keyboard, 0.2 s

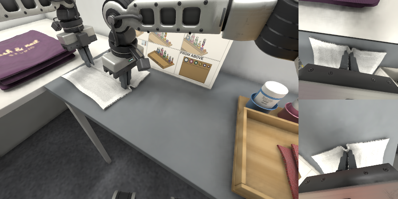R -78 286 337, -10 99 9, -61 0 -79, 4. L -236 285 463, 11 99 -8, 62 -1 79, 4. Base. Head 6 47. Camera 302, 0 73 68, 100 0 0

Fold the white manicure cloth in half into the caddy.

R> x2 L> x2
